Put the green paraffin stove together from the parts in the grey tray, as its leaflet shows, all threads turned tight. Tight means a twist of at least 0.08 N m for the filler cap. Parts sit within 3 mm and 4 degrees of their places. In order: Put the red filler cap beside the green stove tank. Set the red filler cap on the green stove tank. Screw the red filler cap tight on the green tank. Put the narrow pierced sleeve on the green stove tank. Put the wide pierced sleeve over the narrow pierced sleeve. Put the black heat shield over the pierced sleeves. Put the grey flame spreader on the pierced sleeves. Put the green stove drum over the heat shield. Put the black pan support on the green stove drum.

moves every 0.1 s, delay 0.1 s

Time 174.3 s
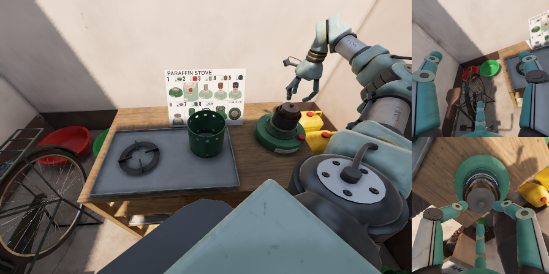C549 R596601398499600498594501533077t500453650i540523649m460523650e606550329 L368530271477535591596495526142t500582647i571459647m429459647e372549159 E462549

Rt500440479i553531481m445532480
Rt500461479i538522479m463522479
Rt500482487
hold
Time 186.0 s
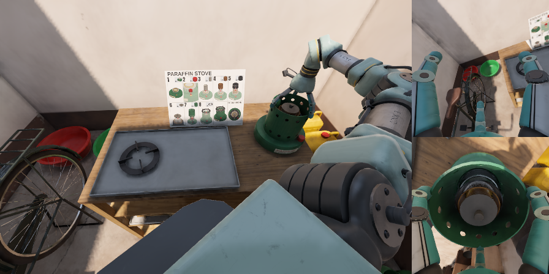C549 R596614398501600502600498507142t500407640i578545641m420545640e608554327 L368531270477535591596495526142t500582647i571459647m429459647e372549159 E462549

Rt498523508
Rt498523508
Rt498523508i480489508
R500499498t499512505i489494505m516488508
R500498498t500501501i499499501m501499501
Rt500499499i501501499m499501499
R500497499t500498498i502501498m498501498
R500494499t500497497i503502497m497501497
R500488498t500493494i507504495m494503495
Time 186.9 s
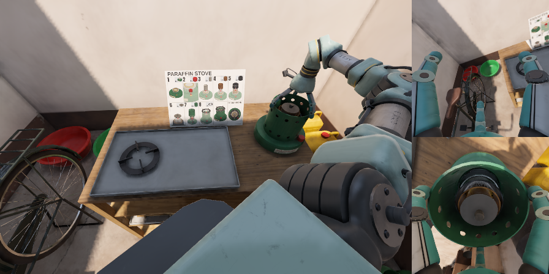C549 R596614398501600502600499507142t500405638i580546639m418547638e608554327 L368531271477535591596495526142t500582647i571459647m429459647e372549159 E462549

R500483498t500486489i514508490m487508490
R500479498
R500481498t500493495i508505494
R500487499
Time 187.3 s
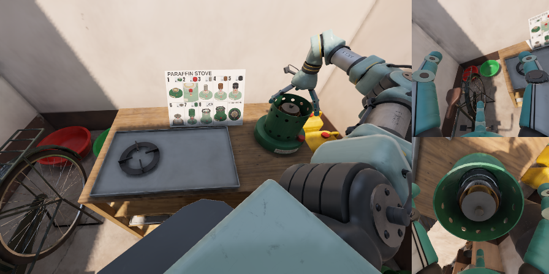C549 R596608398501600502600499507142t500391627i593554630m406554630e608553327 L368531271477535591596495526142t500582647i571459647m429459647e372549159 E462549

hold
Ri501501499
R500498498
hold
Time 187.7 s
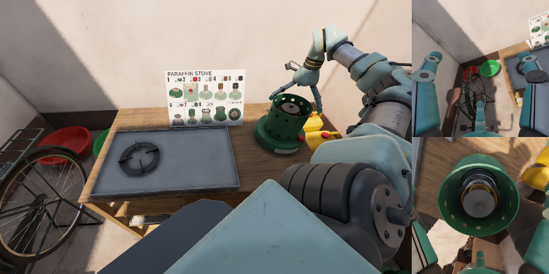C549 R596607398501600502600499506142t500391627i595555629m406554630e607553328 L368531271477535591596495526142t500582647i571459647m429459647e372549159 E462549

hold
R495490497501504502500t500508506i492495505m508496505
R489483496503508505500t500512510i488493509m512494509
R479479494504513507500t500511509i489493509m511494509
R471482491504515508500t500513509i490494508m510494507
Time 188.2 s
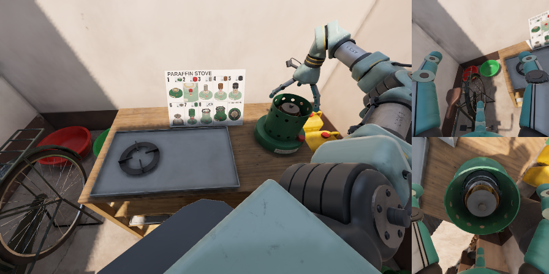C549 R593602398497600505600503498142t500401636i585549636m415549637e609554326 L368531271477535591596495526142t500582647i571459647m429459647e372549159 E462549

R462486489504517510500t500512508i489494508m511493508
R458490488504518511500t500511507i488493508m511493507
R455493489503519511500t500509506i495497504m505497504
R454495489502520512500t500502501i496498502m503498502
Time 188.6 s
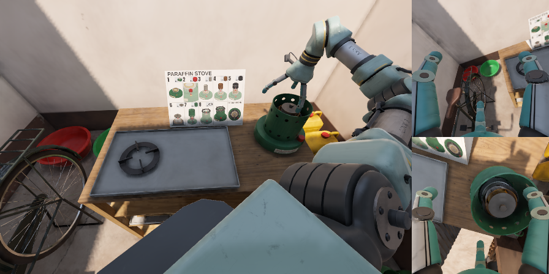C549 R578599394486598512596516476142t500415645i574543645m427542645e611557323 L368531271477535591596495526142t500582647i571459647m429459647e372549159 E462549

R453497488502520512500t500501501i497498502m502499502e501510498
R453499488502520512500t500501501
R453500487501519512500t500499500i499500501m502499501
R453500488500519513500t500507502i491495504m510495504
